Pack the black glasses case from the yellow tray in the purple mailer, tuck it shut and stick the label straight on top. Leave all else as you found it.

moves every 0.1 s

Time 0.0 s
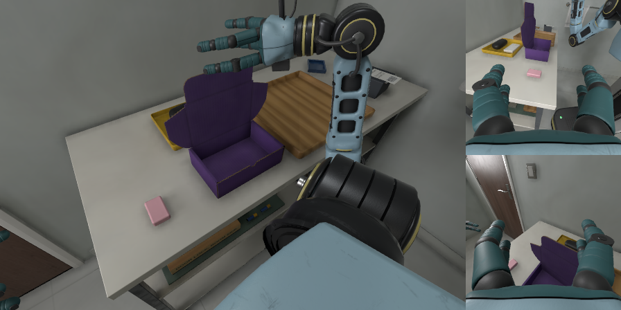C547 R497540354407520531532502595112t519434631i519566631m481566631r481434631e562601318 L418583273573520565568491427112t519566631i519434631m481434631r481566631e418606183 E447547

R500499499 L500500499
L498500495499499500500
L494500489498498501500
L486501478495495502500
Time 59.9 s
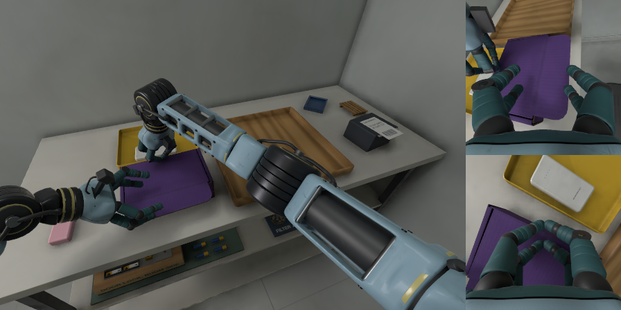C543 R448608366472593525568500574000t519495630i519508630m481507630r481494630e522567305 L453602324562555555549528417069t519542631i519457631m481457631r481543631e386590227 E484542

R501501499 L499507504503500502500r500498500
R501498500 L500508502503500502500r500495500
R500495500 L501507500503500502500r500493500
R499493503500501500500 L501505499r500492500
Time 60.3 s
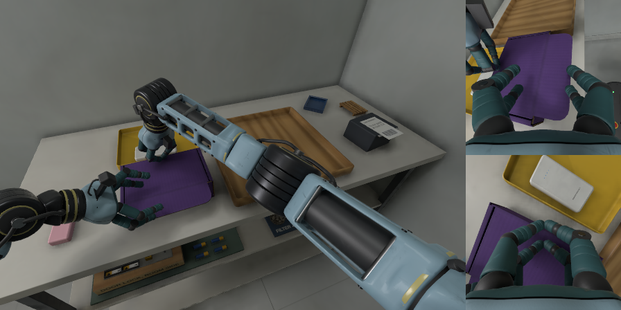C543 R448608366473593525568500574000t519495630i519508630m481507630r481494630e522567305 L452604325562555556548530418069t519542631i519457631m481457631r481546631e386591227 E484542

R498492505 L502503499
R498495508500502500500
R498501508500502500500 L501501500
R500506506
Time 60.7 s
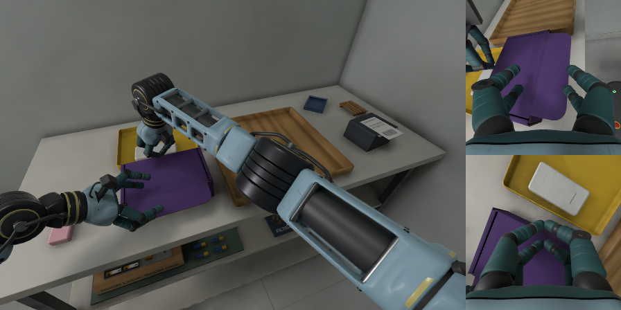C543 R446606368473593525569500573000t519495630i519508630m481507630r481494630e517560302 L453605325561555557548531418069t519542631i519457631m481457631r481542631e386591226 E484542

R501508502 Lr500497501
R502507500
R502506499
hold
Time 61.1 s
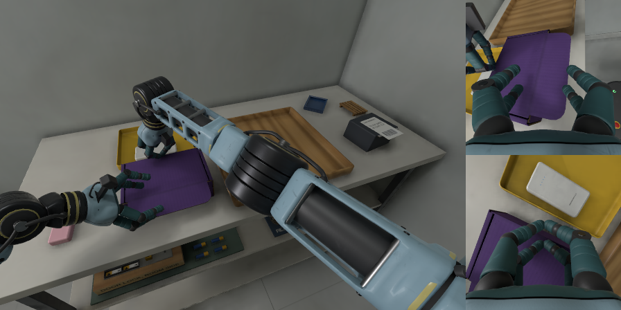C543 R446608370473593526569500572000t519495630i519508630m481507630r481494630e514558300 L453605325561555557548531418069t519542631i519457631m481457631r481541631e386591226 E484542

Lr500499500
Rm500496499
Lr500500501
Lr500501500
hold
L501499500501500500500
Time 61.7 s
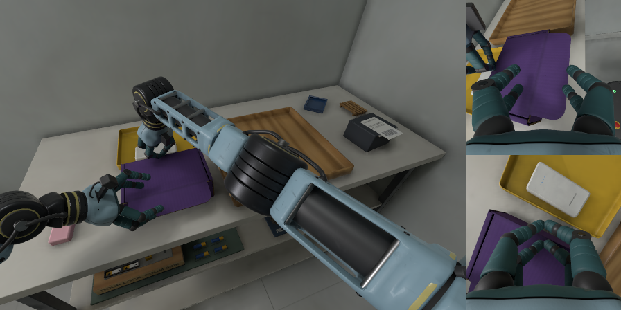C543 R446608370473593526569500572000t519495630i519508630m481507630r481494630e514558300 L452605325561555557548532418069t519542631i519457631m481457631r481541631e386591227 E484542

L502496500501501500500
L501492501r500501500
L501490503500502500500
L500492505500502500500r500501500
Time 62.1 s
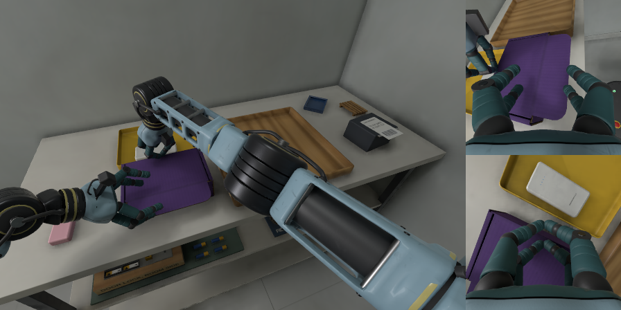C543 R446608370473593526569500572000t519495630i519508630m481507630r481494630e514558300 L452603326562555556546532417069t519542631i519457631m481457631r481543631e386590227 E484542

L500496506
L499502506
L500506505501500501500
L500509503502500501500r500494500
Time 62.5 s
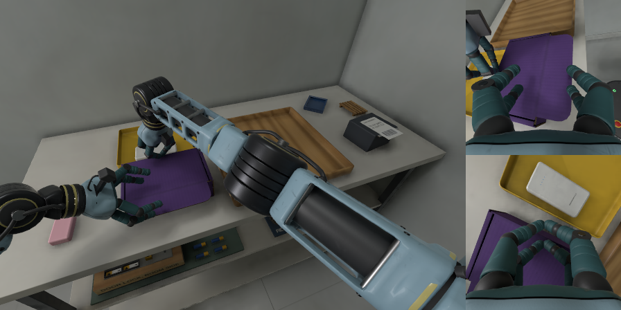C543 R446608370473593526569499572000t519495630i519508630m481507630r481494630e514558300 L452603327563555555546532417069t519542631i519457631m481457631r481548631e387591229 E484542

L501510502504500502500r500492500
L501510502506499503500r500490500
L500510502508499504500r500489500
L500510503509499505500r500487501
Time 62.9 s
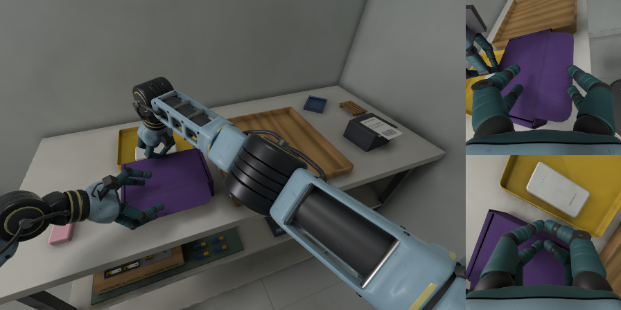C543 R446608370473593526569499572000t519495630i519508630m481507630r481494630e514558300 L452607328561553559545538419069t519542631i519457631m481457631r481549630e387592228 E484542

L500509504509499506500r500486501
L499508505510499506500r500485501
Rm500497499 L499505506510498506500r500483501
L499503506511498506500r500482501
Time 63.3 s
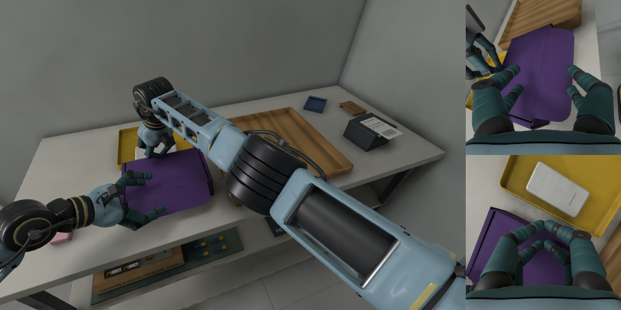C543 R446608370473593526569499572000t519495630i519508630m481507630r481494630e514558300 L452609329557551564543548424069t519542631i519457631m481457631r481548631e387593226 E484542

L500501506510498506500r500481500
R501504499 L500500506510499505500r500481500
L500498507509499504500r500481500
R501503499 L499497506508499504500r500482499
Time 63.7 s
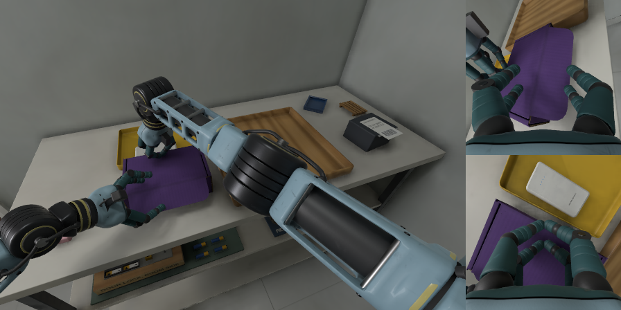C543 R446608370473593526569499572000t519495630i519508630m481508630r481495629e513558300 L451609330554547570541557429069t519542631i519457631m481457631r481543631e387593225 E484542

L500495506507499504500
L500495505506499503500r500484499
L501495504505499502500
Lr500487499
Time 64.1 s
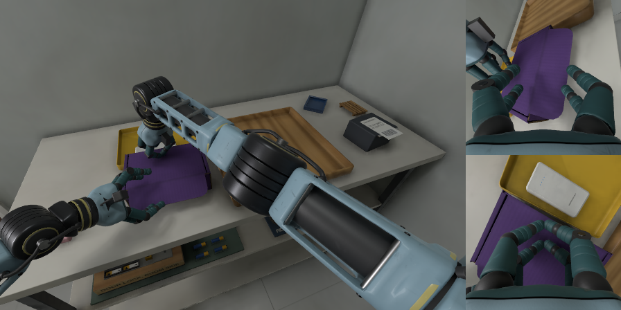C543 R446608370473593526569499572000t519495630i519508630m481508630r481495630e513557300 L451607331552545572540562432069t519542631i519457631m481457631r481539631e388593225 E484542

hold
Lr500489500
L501499502r500490500
Lr500491500
hold
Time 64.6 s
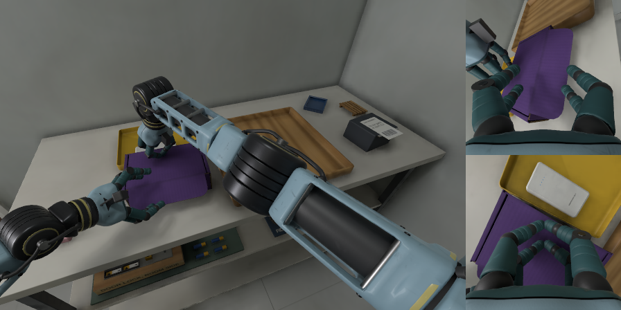C543 R446608370474593526569499572000t519495630i519508630m481508630r481495630e513557300 L451607331552545573540563433069t519542631i519457631m481457631r481539631e388594224 E484542

R502503499 Lr500492500
R504503499500501501500 L503499502 B501500502
R508503499500502501500 L507499501r500493500 B502500505
R513503499 L511500501501502500500 B504501508
